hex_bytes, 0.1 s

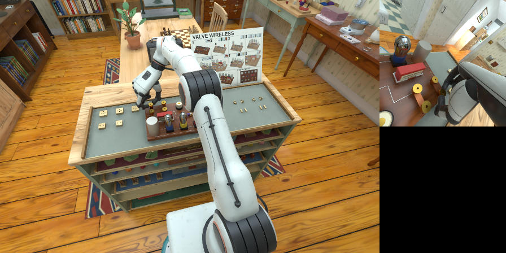R -201 627 648, -6 100 -1, -74 -5 -67, 9, tips 25 45 154, 26 85 156, 9 64 89, -15 61 80, -31 59 72. Base. Camera 673, 0 77 63, 100 0 0

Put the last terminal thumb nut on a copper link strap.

804804809800800800FFF7FF7D78077F483681A800800800800800800800800800800800800
